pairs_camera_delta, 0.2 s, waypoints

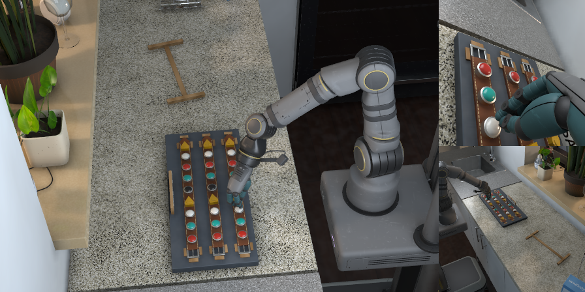R 51 146 1830, 3 69 73, -64 57 -52, 0, tips 13 41 103, 21 43 105, 5 40 104. Base. Camera 1481, -3 -69 -72

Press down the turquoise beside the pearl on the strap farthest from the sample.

position x=+0 y=-1 z=+0 thumb thumb_x=+1 thumb_y=+8 thumb_z=-4 index index_x=-2 index_y=-5 index_z=-2 middle middle_x=+0 middle_y=-4 middle_z=-2 | base forward=+0 left=+0 turn_left=+0.0
